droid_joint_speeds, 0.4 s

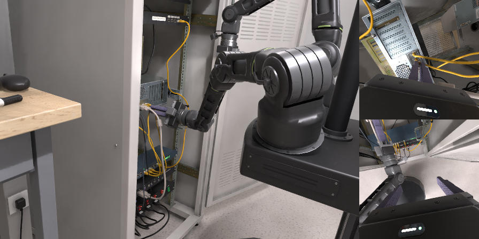R joints 4 6 -4 117 -23 57 5, 428 -300 888, 0 0 -100, 0 -100 0, 110. L joints -42 103 -12 57 49 -66 28, 694 -171 724, 100 0 -3, -3 58 -82, 8. Torso joints 478. Camera -50 819 1111, 49 -81 -33, -84 -54 8

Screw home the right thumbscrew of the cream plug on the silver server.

[0.00, 0.00, 0.00, 0.00, 0.00, 0.00, 0.00, 0.00, -0.01, -0.01, 0.01, 0.05, -0.02, -0.04, 0.08, 0.80, 0.000]
